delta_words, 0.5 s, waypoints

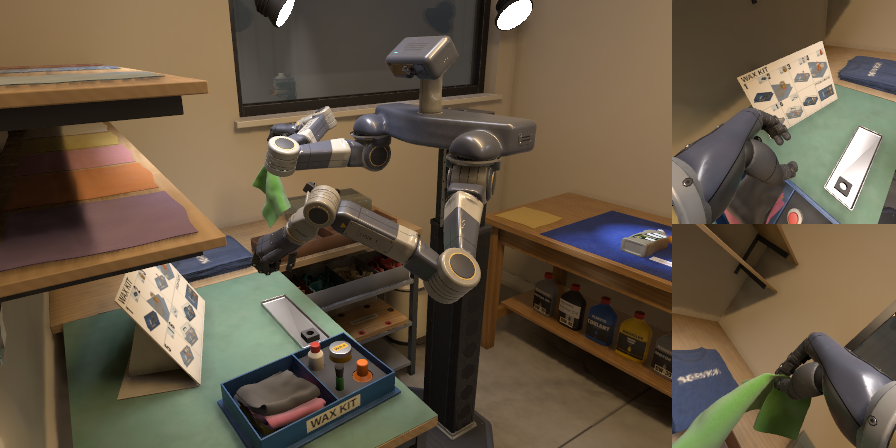R -238 345 1674, -48 85 22, -78 -53 33, 0, tips 13 35 125, 19 49 125, 6 49 127, -10 43 56, -22 42 51. L -150 484 1006, 0 91 42, 100 0 1, 34, tips 15 -22 124, 24 -71 125, 6 -71 125, -9 -40 66, -21 -39 60. Base. Camera 1576, -1 35 94, 100 3 0

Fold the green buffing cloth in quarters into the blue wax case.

R left 30 up 20 near 90 tipnear 1 ccw 9 tipright 2t505529489i501486494m499487492r500500500l500500500 L tipaway 0 close 1t500500500i500501500m500501500r500500499l500500500 B500500501
